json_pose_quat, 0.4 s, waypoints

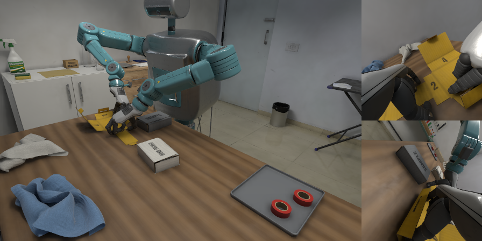R 462 10 14, 28 -6 -96, 20 98 0, 59, tips 13 -3 124, 14 99 126, 7 44 73. L 518 110 1, -5 -31 -95, -98 19 0, 33, tips 16 -13 110, 16 -79 110, 6 -43 74. Base. Camera 948 803 408, -69 -60 -40, -67 74 3
{"right": {"position": [0.462, 0.010, 0.014], "rotation": [0.146, 0.098, 0.984, -0.015], "gripper": 0.059, "thumb": [0.013, -0.003, 0.124], "index": [0.014, 0.099, 0.126], "middle": [0.007, 0.044, 0.073]}, "left": {"position": [0.518, 0.110, 0.001], "rotation": [0.120, 0.629, -0.761, 0.102], "gripper": 0.033, "thumb": [0.016, -0.013, 0.110], "index": [0.016, -0.079, 0.110], "middle": [0.006, -0.043, 0.074]}, "base": [0.000, 0.000, 0.000]}

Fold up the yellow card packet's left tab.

{"right": {"position": [0.463, 0.009, 0.008], "rotation": [0.145, 0.098, 0.985, -0.008], "gripper": 0.057, "thumb": [0.015, 0.000, 0.124], "index": [0.015, 0.101, 0.125]}, "left": {"position": [0.519, 0.109, -0.004], "rotation": [0.120, 0.628, -0.762, 0.102], "gripper": 0.025, "thumb": [0.017, -0.021, 0.106], "index": [0.016, -0.079, 0.108], "middle": [0.006, -0.044, 0.074]}}
